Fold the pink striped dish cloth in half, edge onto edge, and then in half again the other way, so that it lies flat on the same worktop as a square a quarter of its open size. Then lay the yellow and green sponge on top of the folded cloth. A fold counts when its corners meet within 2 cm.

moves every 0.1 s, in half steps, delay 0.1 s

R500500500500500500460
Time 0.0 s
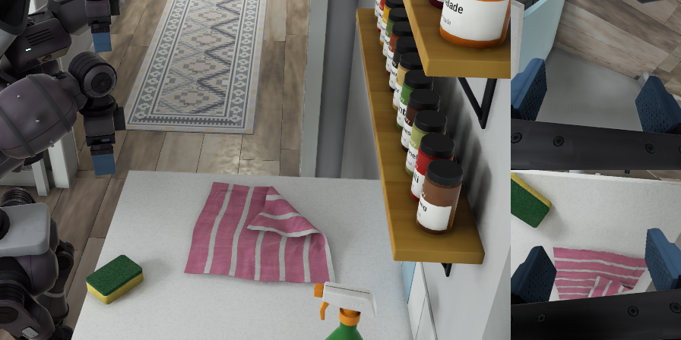C536 R429701530499600500480500598094e360687487 L413686630500600499480501598094e426668711

R513506502500502500460
R535512502500504500460
R562522504500506500500
R586532506500508500500
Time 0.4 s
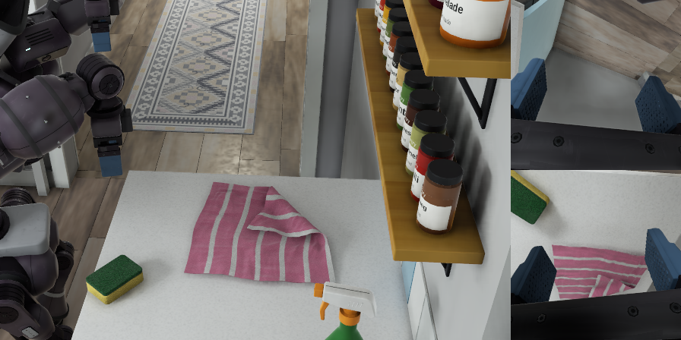C536 R434703530499600500482500598091e363686487 L413686630500600499480501598094e426668711

R599538508500512500460
R604538508500512497460
R604538508500512497468
R606538507500514497500
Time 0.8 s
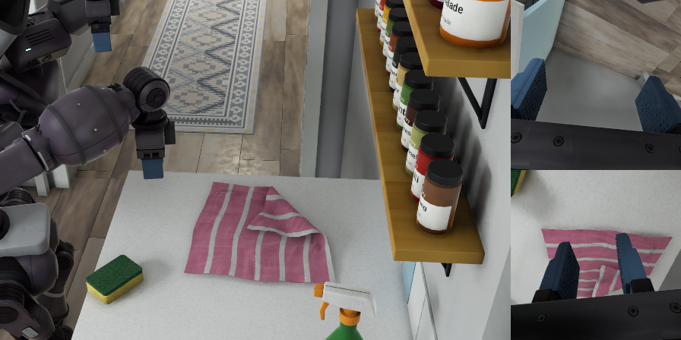C536 R455711532499600500490500600033e380686487 L413686630500600499480501598094e426668710

R607540508499514499500
R607540508499512499500
R606540509501512499500
R606540507501512499500
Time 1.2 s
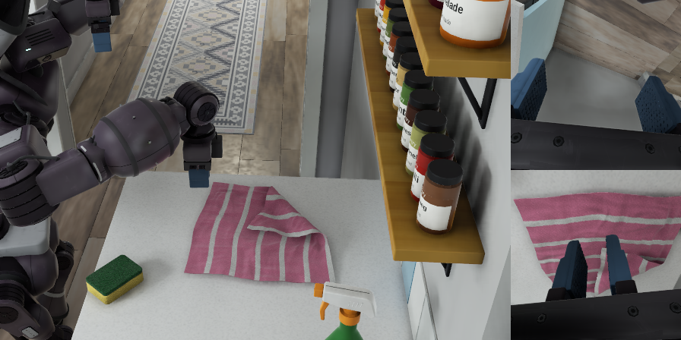C536 R477720534499600500500500600023e401692490 L413686630500600499480501598094e426668710

R604544508499514499500
R602550508499514499500e584538536
R589554506500512497500
R571554504500512497500
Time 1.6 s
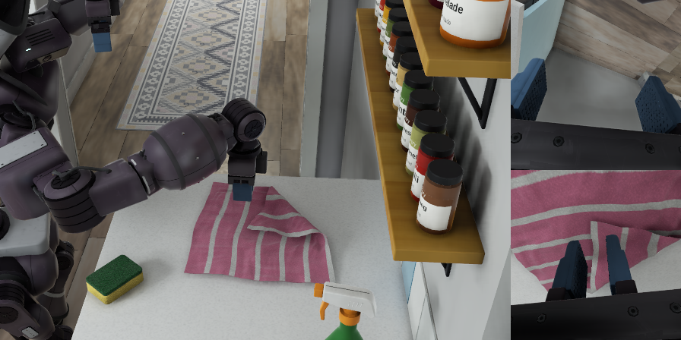C536 R499730536499600500510500600023e421701497 L413686630500600499480501598094e426668710

R544552502500510497500
R523544501499508499500
R508526500
hold
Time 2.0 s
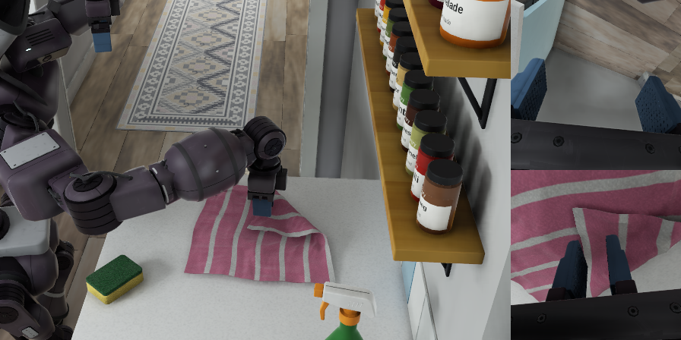C536 R507741536499600500517500599023e428706501 L413686630500600499480501598094e426668711

R500502500
hold
hold
R500502500500502500500
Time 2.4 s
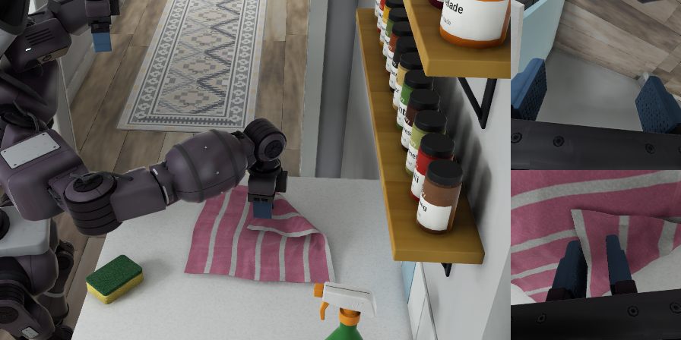C536 R507741536500600500517500599023e428707501 L413686630500600499480501598094e426668711

R499504501
R497508503501504499500
R497510503501506499500
R497510500500506500500
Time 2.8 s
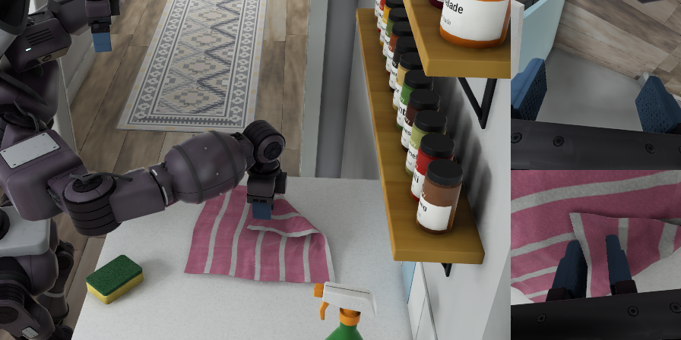C536 R507743537500600500519500598023e428707501 L413686630500600499480501598094e426668710

R499512501500504500500
R499512501
R499510501500502500500
R500510500
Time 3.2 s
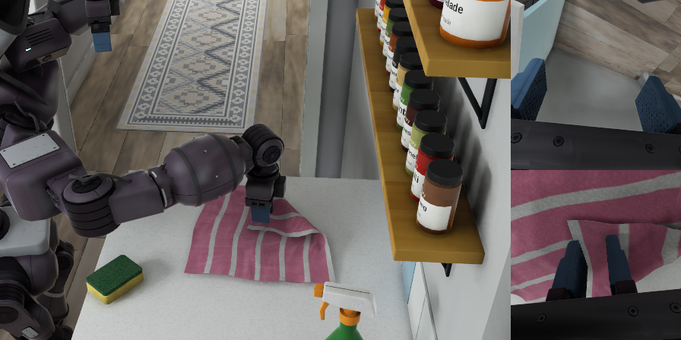C536 R507745537500600500522500598023e427707500 L413686630500600499480501598094e426668710

R500510500
R500510500
R500510500
R500510500
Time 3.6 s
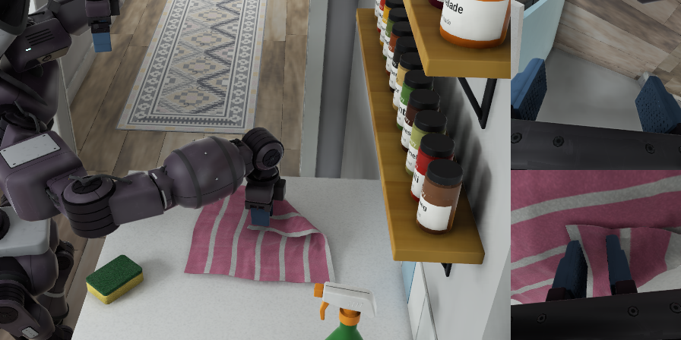C536 R507747537500600500522500598023e427708500 L413686630500600499480501598094e426668711

R500512500
R500512500
R500510500
R500508500
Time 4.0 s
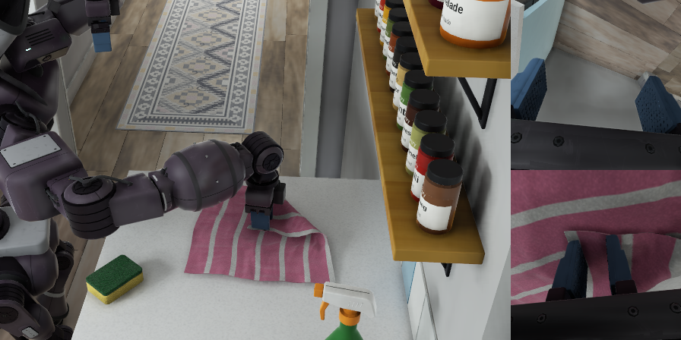C536 R507750537500600500522500598023e427708500 L413686630500600499480501598094e426668711

R500510500
R500510500
R500512500
R500512500
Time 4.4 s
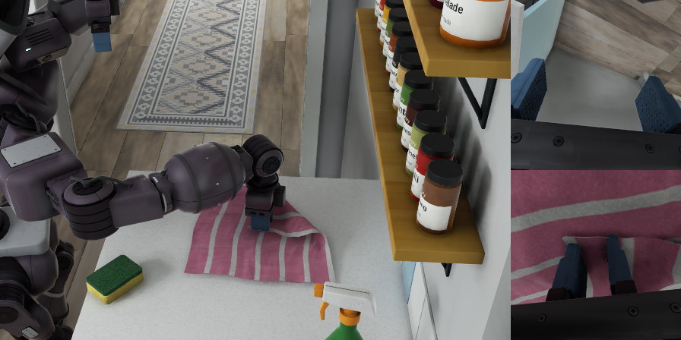C536 R507751537501600500522500598023e427708500 L413686630500600499480501598094e426668711

R500500500
hold
hold
hold
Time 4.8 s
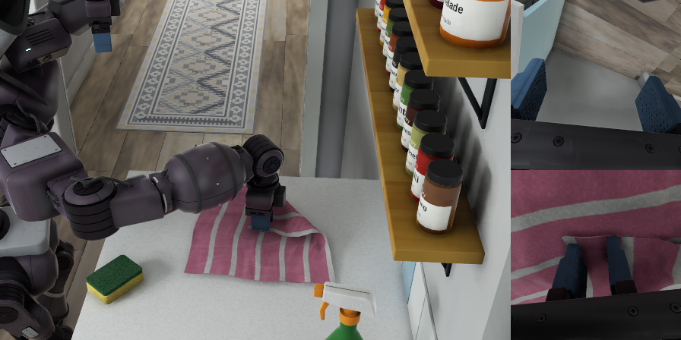C536 R507751537500600500522500598023e427709500 L413686630500600499480501598094e426668711

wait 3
R500502500
R501504501500500500493
hold
R501502501500500500490
R503504503
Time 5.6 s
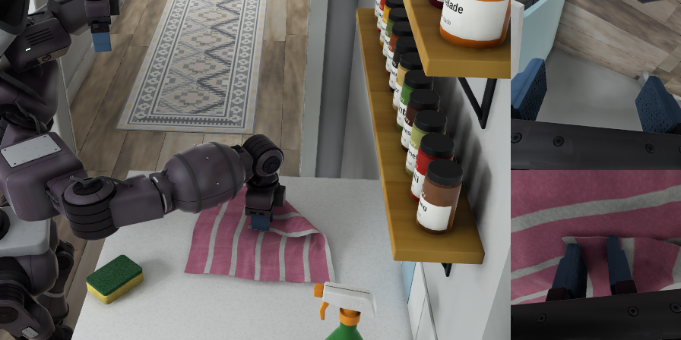C536 R507751537500600500522500598023e427709500 L413686630500600499480501598094e426668710

R501504504500500500490
hold
R501504504500500500495
R501502504
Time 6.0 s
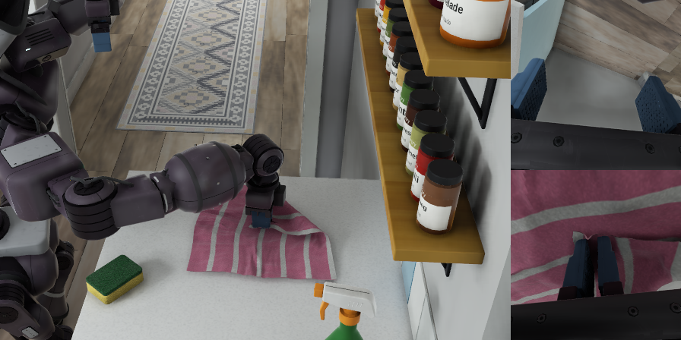C536 R507751537500600500522500598002e427709500 L413686630500600499480501598094e426668711

hold
R501504504
hold
hold
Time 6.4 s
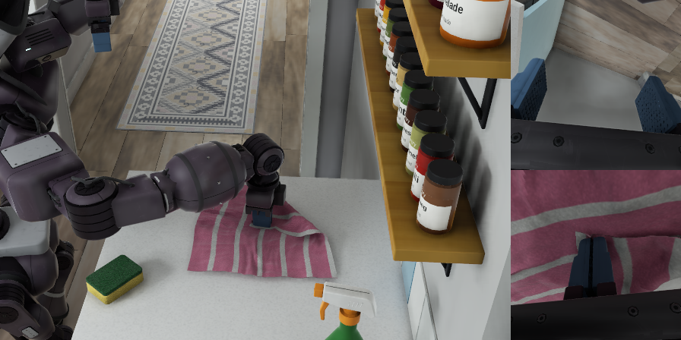C536 R507751538500600500522500597001e428709501 L413686630500600499480501598094e426668711

hold
R501482504
R501464507
R503458509
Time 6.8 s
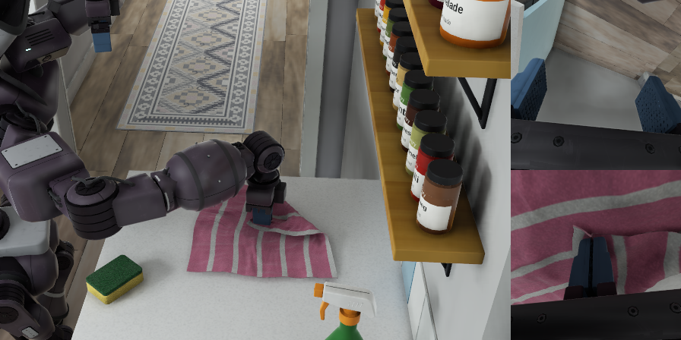C536 R507749539500600500522500597001e428709501 L413686630500600499480501598094e426668711

R501464507
hold
R501496501
hold
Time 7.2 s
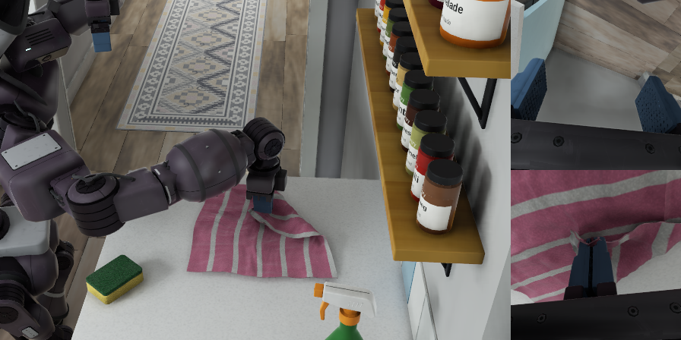C536 R507743540500600500522500598001e429708502 L413686630500600499480501598094e426668710

hold
R501490510500502500500
R502480520500508500500
R506468533500524500500
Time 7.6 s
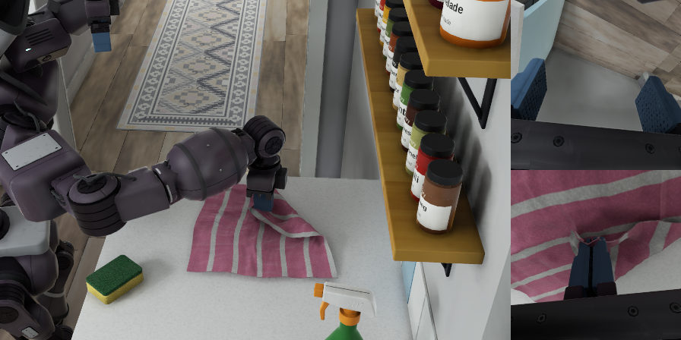C536 R508742541500600500523500597001e430708502 L413686630500600499480501598094e426668711

R508460540501540501500
R507456545503550500500
R506454547501556499500
R506454547500558500500
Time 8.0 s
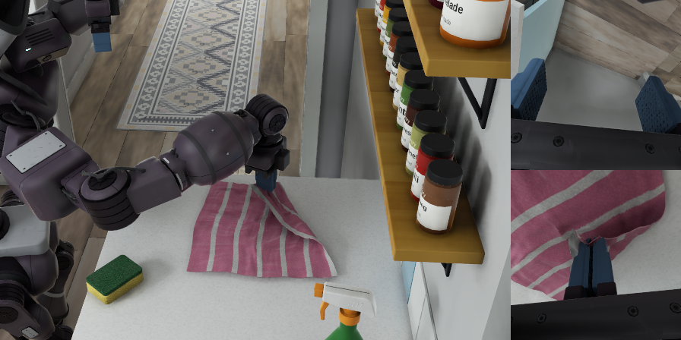C536 R509733550500600500552499586001e435708506 L413686630500600499480501598094e426668710

R503456547501558501500
R488468539501558501500e512486516
R470482532501558501500
R454504522500560500500
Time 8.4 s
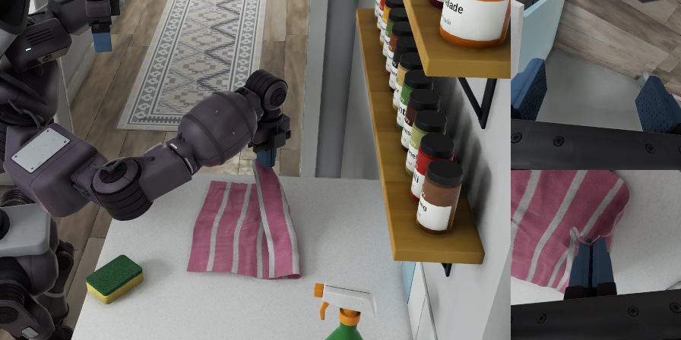C536 R508725559500600500583500556001e440706512 L413686630500600499480501598094e426668710

R449526513500560500500
R449542507501558501500
R450544506501558501500
R456544506501554501500
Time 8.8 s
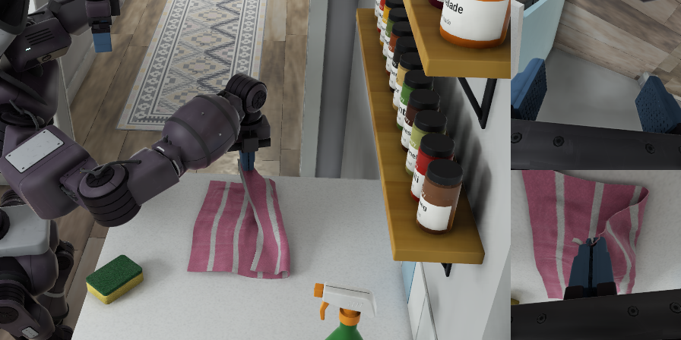C536 R497730562500600500599500516001e434706507 L413686630500600499480501598094e426668711

R463542508501548501500
R472538505501532501500
R480528502500516500500
R490514501
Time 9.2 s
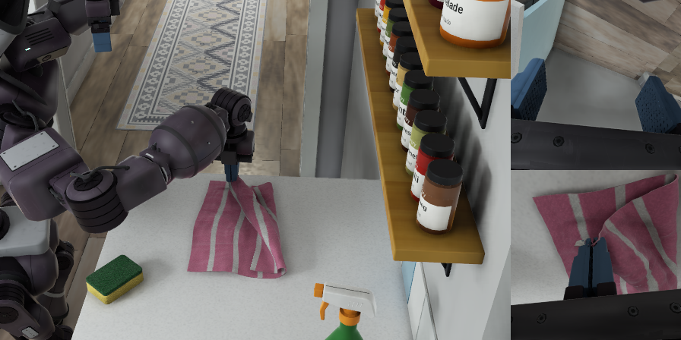C536 R490739563500600500599500486001e429706502 L413686630500600499480501598094e426668711

hold
hold
R500500500
hold
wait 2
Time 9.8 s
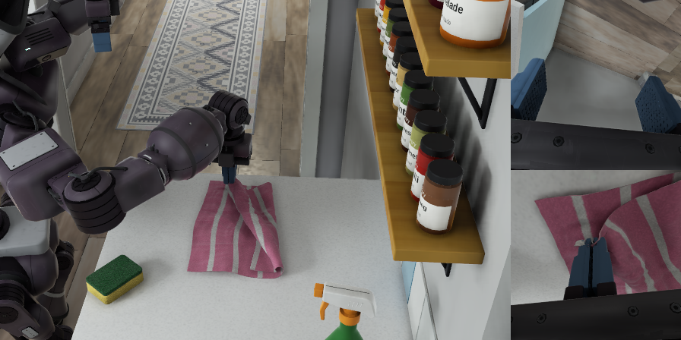C536 R489740563500600500599500485001e428706501 L413686630500600499480501598094e426668711

R483502508
R464506518
R456508523500498500500
R456512523
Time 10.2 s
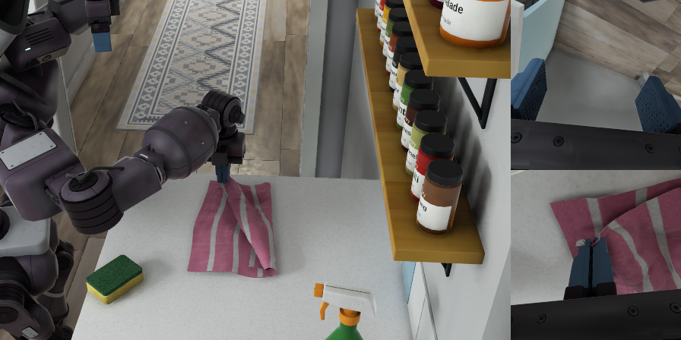C536 R484741566500600500599500485001e427705501 L413686630500600499480501598094e426668711

R473526518
R490540510
R504540504501498501500
R508532500500498500535
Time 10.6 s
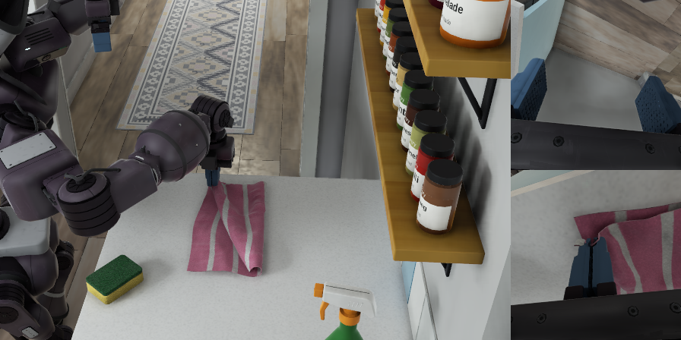C536 R479747569500600500599500486001e426706500 L413686630500600499480501598094e426668711

R507518499
R501506499
R497500500
R496500501
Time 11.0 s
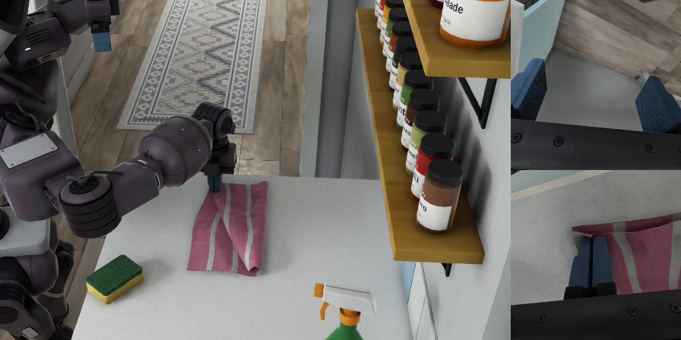C536 R480750569500600500599500487007e426707500 L413686630500600499480501598094e426668711

R486500503
R473498504
R467490504
R467482504
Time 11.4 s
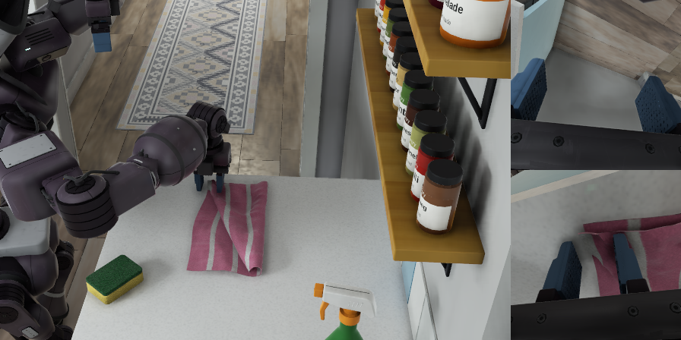C536 R476750569500600500599500487036e425706499 L413686630500600499480501598094e426668711

R477470502
R490460498501500501514
R505446487501496501500
R513438471500490500500
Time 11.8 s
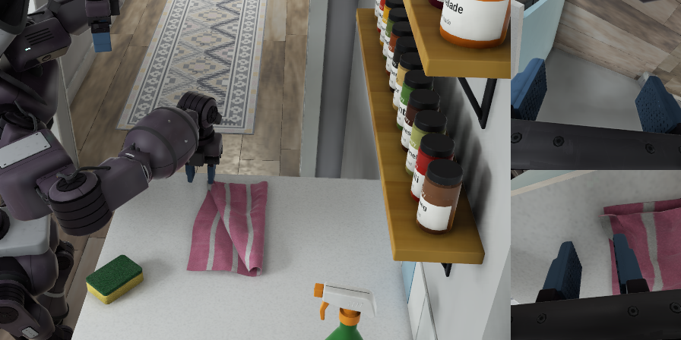C536 R472742569500600500599500487036e422704498 L413686630500600499480501598094e426668711

R527450441500486500500
R539470416500484500500
R546484401500482500500
R548488399499480499500
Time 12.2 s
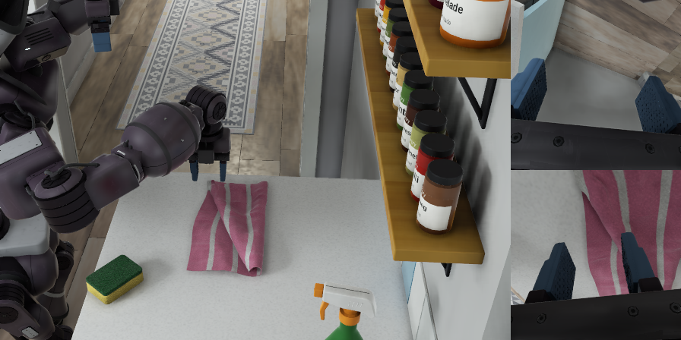C536 R479733555500600501600500498050e417700495 L413686630500600499480501598094e426668711

R546490401499480499500
R545492405499480499500
R540494412499482499500
R534494426497482500500
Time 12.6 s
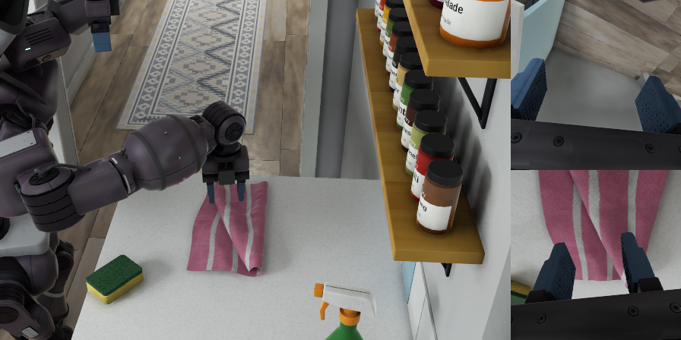C536 R489731534500600501599500513050e412698493 L413686630500600499480501598094e426668711

R527496444499484501500
R519498465500488500500
R510500482499494499500
R503498494499498499500
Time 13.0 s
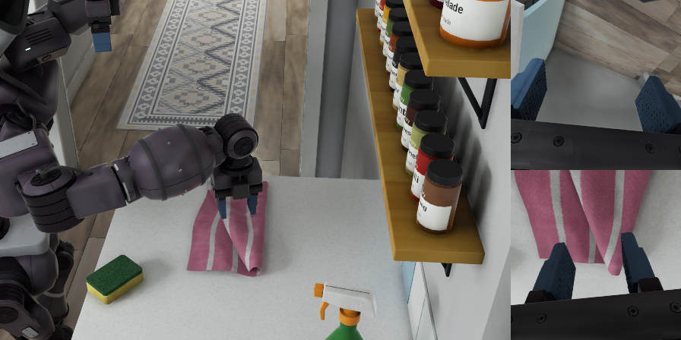C536 R494731523499600501597500523050e413698493 L413686630500600499480501598094e426668711

hold
hold
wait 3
R501500501
hold
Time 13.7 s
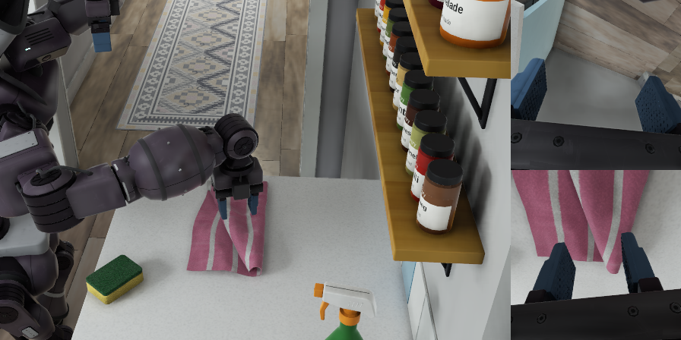C536 R494730523500600500597500523050e413698493 L413686630500600499480501598094e426668711

hold
hold
R492500521500502500473
R485502545500506500500
R477504572500510500500
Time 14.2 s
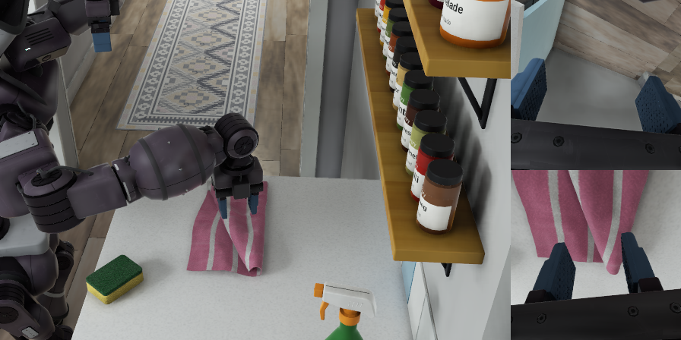C536 R494730525500600500597500522050e413698493 L413686630500600499480501598094e426668711

R472506590500512500500
R468506600500512500500
R468508603501512501500
R468512603501512501500
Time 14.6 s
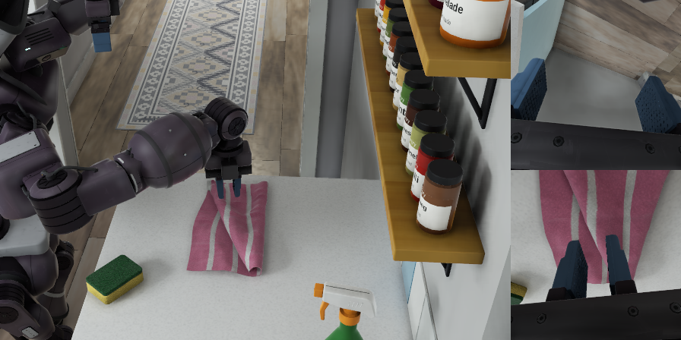C536 R488731543500600500599500514023e416700495 L413686630500600499480501598094e426668711

R469520598501512501500
R474532583500514500500e535520519
R480538563500514500500e525512515
R489538538501510501500e515514507
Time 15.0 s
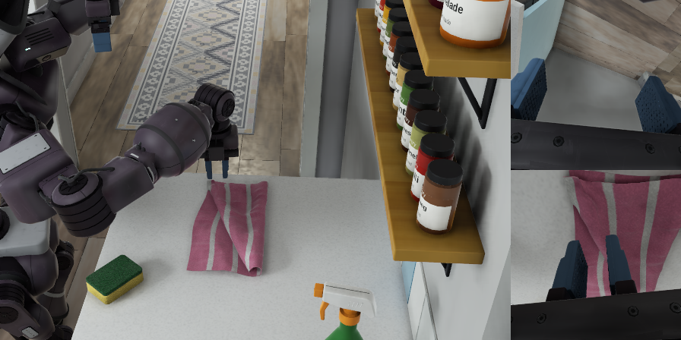C536 R481736563500600500600500505023e424705499 L413686630500600499480501598094e426668711

R495534515501506501500e507508504
R498522504e499502499
R499504501501502499500e497502497
Re499502499
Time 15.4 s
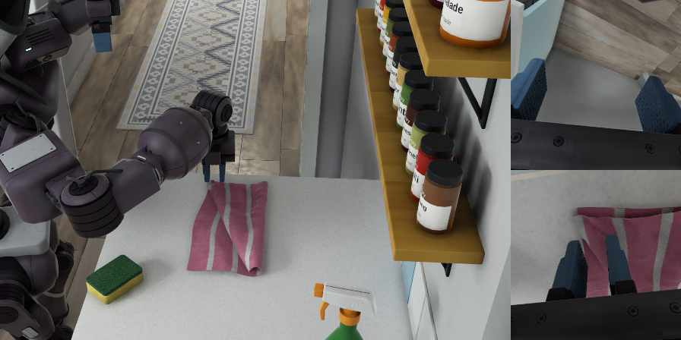C536 R480742568500600500600500499023e426707500 L413686630500600499480501598094e426668711

hold
hold
hold
hold
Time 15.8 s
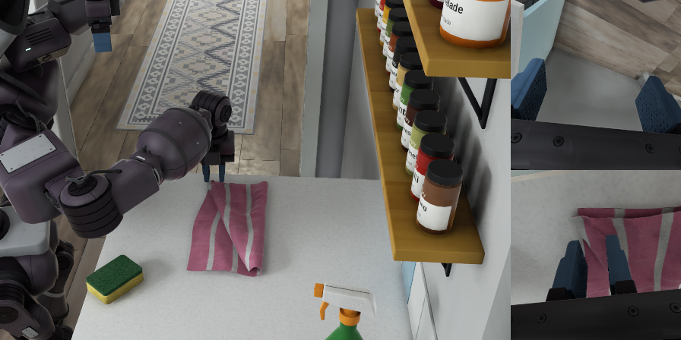C536 R480742568500600500600500499023e426707500 L413686630500600499480501598094e426668711

R501504499
hold
hold
hold
